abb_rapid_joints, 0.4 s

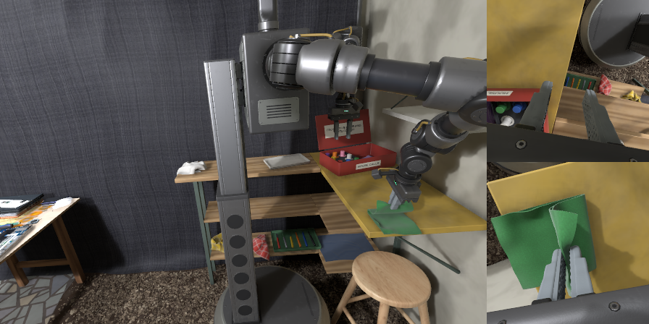R joints 80 35 -123 109 -35 -13 -21, 426 -165 69, 2 34 -94, 6 94 34, 8. L joints 102 10 -109 134 -70 -2 120, 349 98 246, 0 0 -100, -100 3 0, 37. Torso joints 836. Base. Camera -72 -891 548, 0 93 -36, 100 -4 -8
T_ROB_R: MoveAbsJ [80.0,34.7,-123.0,109.3,-35.3,-13.4,-21.1], vmax, fine, tool0;
T_ROB_R: g_MoveTo 7.7;
T_ROB_L: MoveAbsJ [102.5,10.1,-108.5,134.1,-69.8,-2.3,119.7], vmax, fine, tool0;
T_ROB_L: g_MoveTo 37.2;
Set_torso [836.1];
Set_base [0.0,0.0,0.0];

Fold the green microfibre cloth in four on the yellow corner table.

T_ROB_R: MoveAbsJ [80.0,34.6,-123.0,109.4,-35.3,-13.5,-21.0], vmax, fine, tool0;
T_ROB_R: g_MoveTo 8.1;
Set_base [-0.1,0.0,0.0];
